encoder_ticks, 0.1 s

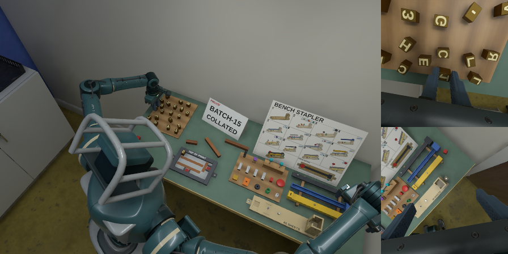R joints 125 55 -98 52 -89 102 -172, 531 -517 384, 29 -5 -96, -20 -98 0, 110. L joints 97 73 -111 87 93 -75 -56, 450 469 54, 1 -1 -100, -94 -35 0, 21. Torso joints 353. Base. Camera -37 -395 1203, 38 45 -81, 76 -65 1
3471,2674,936,2645,1032,3210,87,110,3149,2874,790,3035,3109,1189,1410,21,353,0,0,2048

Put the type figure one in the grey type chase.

3471,2674,936,2645,1032,3210,87,110,3170,2875,810,3115,3097,1152,1491,0,353,0,0,2048
